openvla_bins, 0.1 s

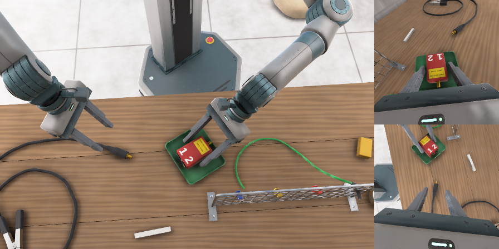R -224 29 833, 34 46 82, -31 88 -37, 59. L 27 77 938, -60 63 49, -54 -77 34, 78. Camera 922, -1 -39 -92

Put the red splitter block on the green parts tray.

128 128 128 128 128 128 117 131 125 125 128 128 128 155
